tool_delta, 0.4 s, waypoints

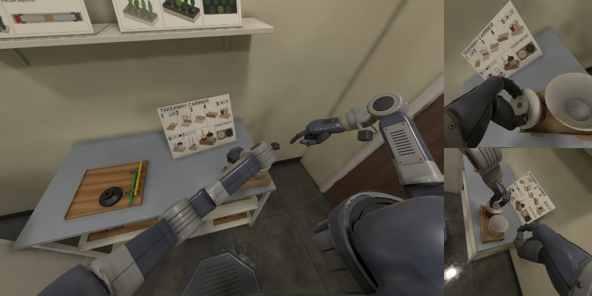R 344 436 394, 0 100 0, -85 0 53, 0, tips 33 78 95, 29 110 122, 6 40 64, -10 37 59, -22 37 55. L 76 570 401, -3 100 1, 49 3 -87, 41, tips 15 -18 124, 24 -74 125, 7 -74 125, -10 -41 59, -22 -41 54. Base. Camera 719, 0 75 66, 100 0 0

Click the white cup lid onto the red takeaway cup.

R500500500500500500500t500500501i500500500m500500500r500500500l500500500 L500500513502499500484t501490499i499505500m500505499r500499498l500499497 B500500500
